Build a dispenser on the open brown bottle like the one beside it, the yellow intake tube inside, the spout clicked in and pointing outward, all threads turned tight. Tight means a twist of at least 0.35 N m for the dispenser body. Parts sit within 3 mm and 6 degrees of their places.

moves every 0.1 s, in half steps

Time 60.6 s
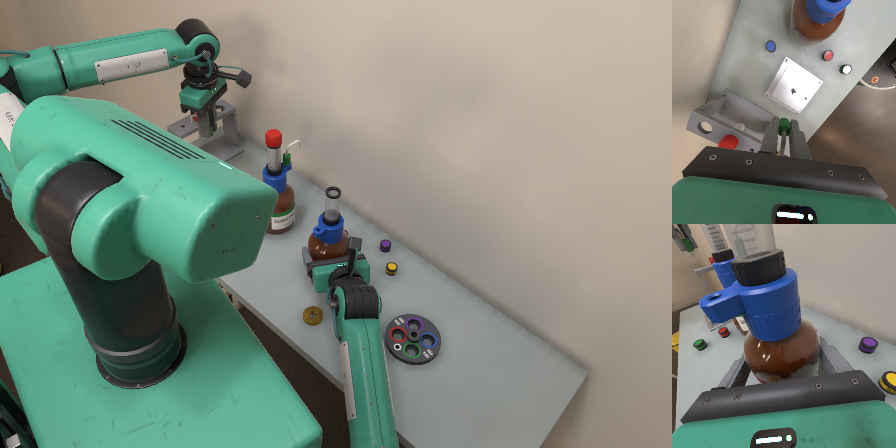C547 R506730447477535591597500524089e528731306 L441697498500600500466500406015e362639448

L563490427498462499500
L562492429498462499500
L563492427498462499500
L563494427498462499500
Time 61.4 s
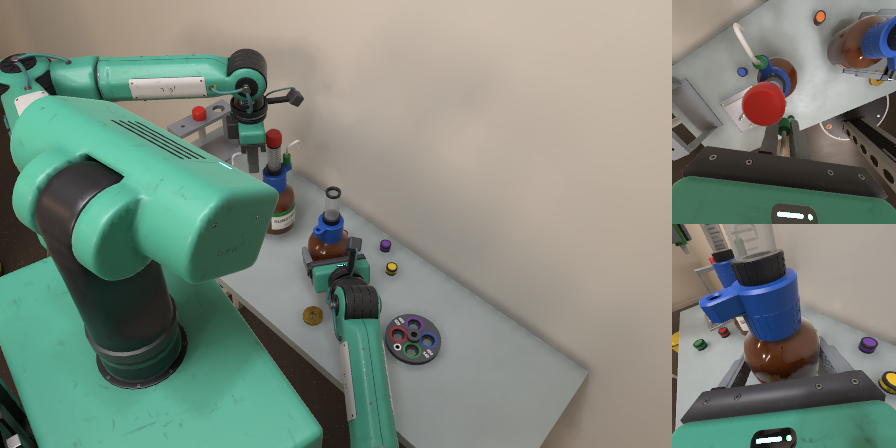C547 R506730447477535591597500524089e528731306 L466695470499600500518501402015e375644457

L565496426498460499500e559512534
L565496426498460499500
L563496427500462500500
L561498428500464500500
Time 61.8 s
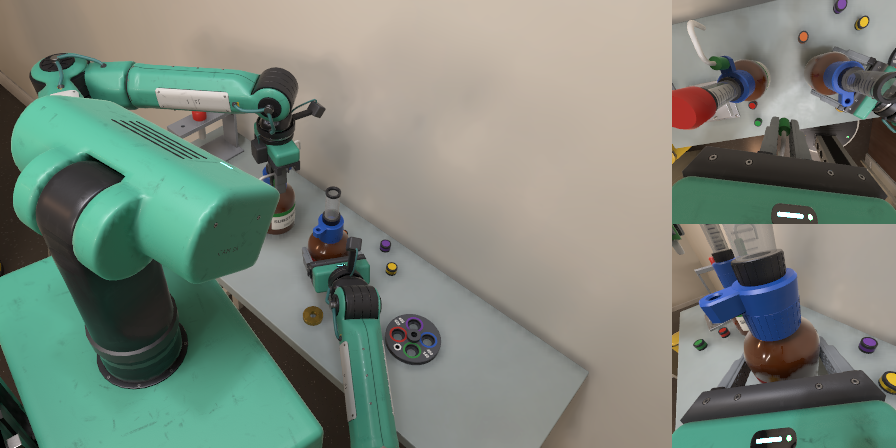C547 R506730447477535591597500524089e528731306 L479694454500600500545500411015e389647464

L557498433498464499500
L551498441498468499500
L540498452500476500500
L528498466500484500500
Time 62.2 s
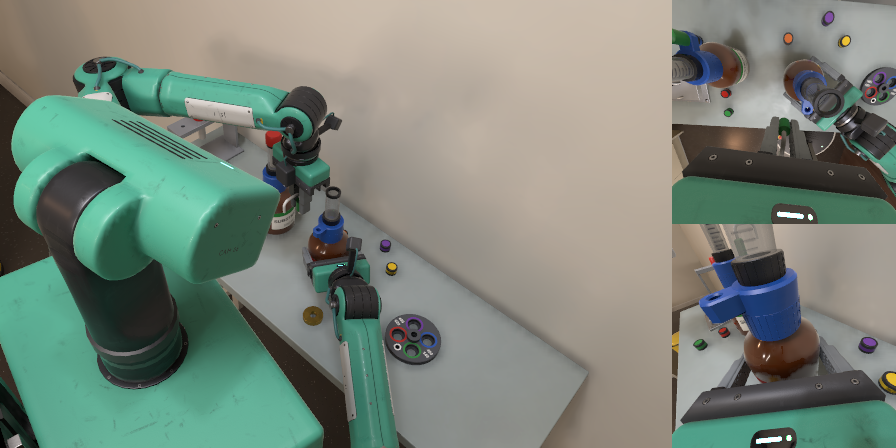C547 R506730447477535591597500524089e528731306 L492694441500600500566500425015e404650468

L511498481
hold
L498498499500498500500
hold
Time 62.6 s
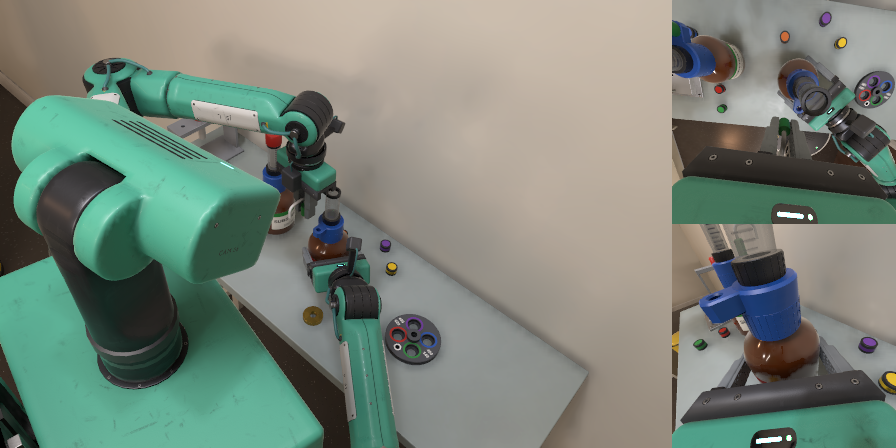C547 R506730447477535591597500524089e528731306 L493694439500600500569500428015e406651469

hold
hold
hold
L512504491
L524510488
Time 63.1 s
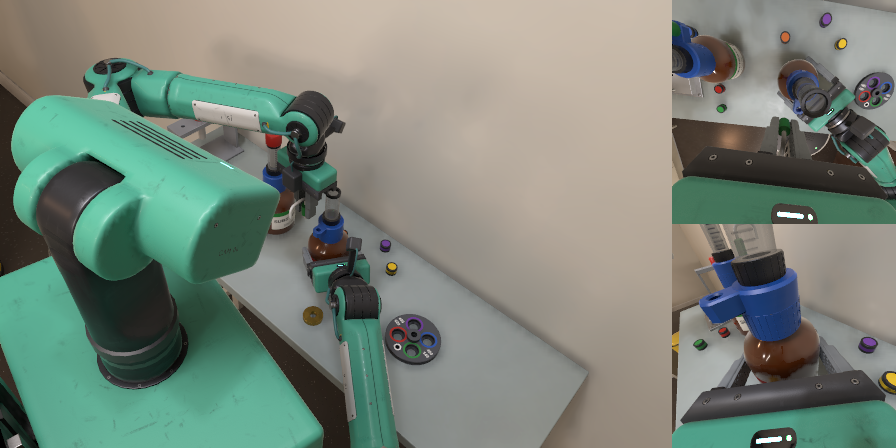C547 R506730447477535591597500524089e528731306 L494695438500600500569500428015e407651469

L529516487500498500500e534506505
L528520486e532506504
L520520490501498498500
L509520494
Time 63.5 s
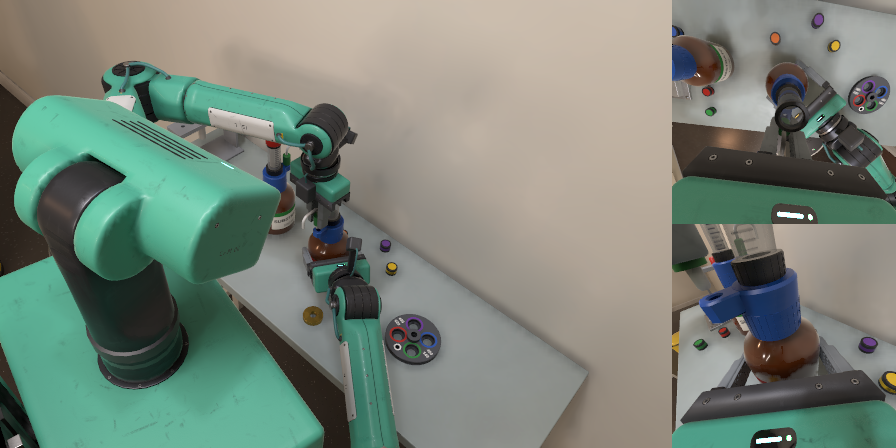C547 R506730447477535591597500524089e528731306 L500699436500600500570500429015e414653470

L500518497
L498520496
L498522496
L500520497
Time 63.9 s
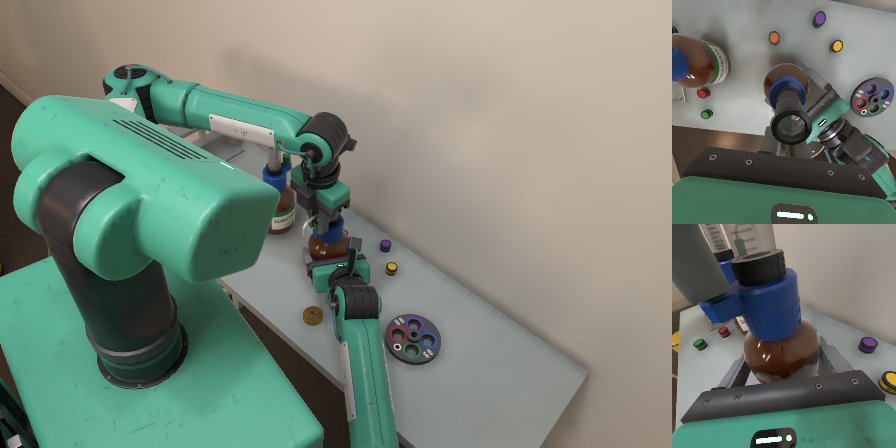C547 R506730447477535591597500524089e528731306 L500703436500600500570500429015e414654470

L500520497
hold
hold
L500524497
L500526497
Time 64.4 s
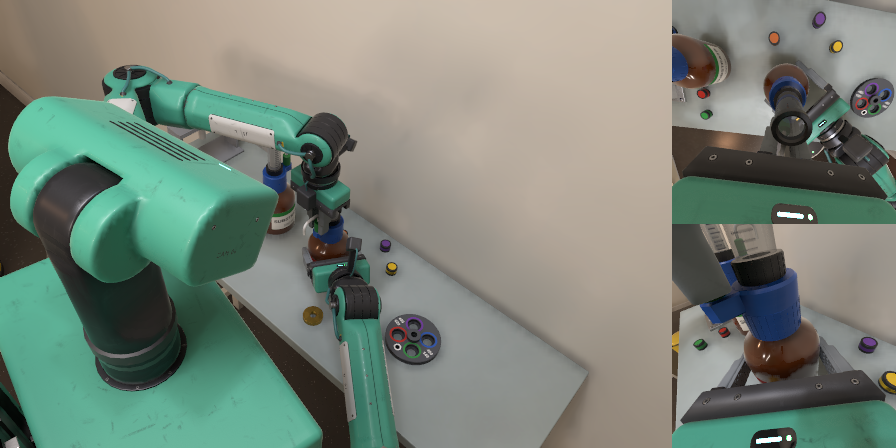C547 R506730447477535591597500524089e528731307 L500703436500600501570500429016e414655470

L498520496
L498510496
L500502497
L500494497
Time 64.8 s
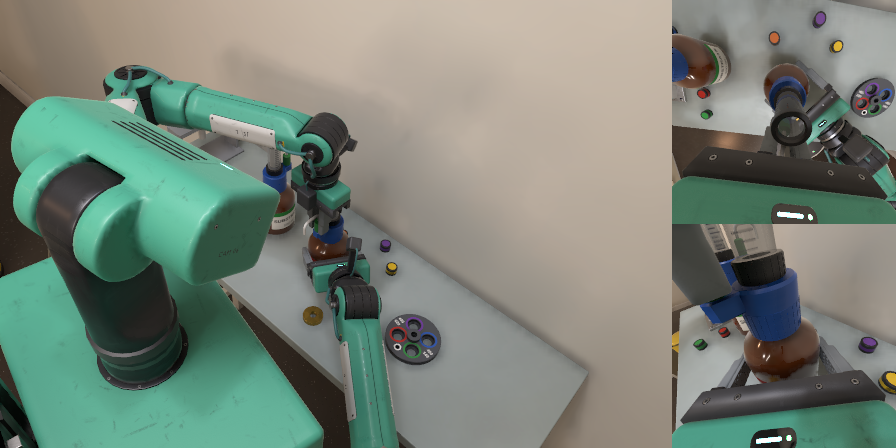C547 R506730447477535591597500524089e528731306 L500703436500600500570500429015e414655470

hold
hold
L499494494
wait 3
R501498498500500500521 L498494496500500500515
